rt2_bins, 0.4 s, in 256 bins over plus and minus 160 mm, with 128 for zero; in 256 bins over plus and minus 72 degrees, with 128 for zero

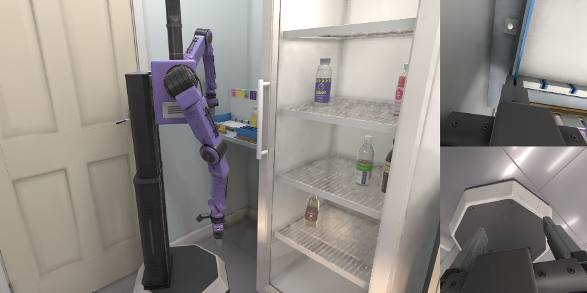R 199 -89 469, 0 0 -100, 0 -100 0, 94. L 234 607 960, 0 0 -100, 56 -83 0, 3. Base. Camera 109 -1268 1341, 9 95 -30, 99 -10 -2

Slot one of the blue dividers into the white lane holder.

0 128 128 128 128 128 128 0 127 128 128 128 128 128 210 128 128 128
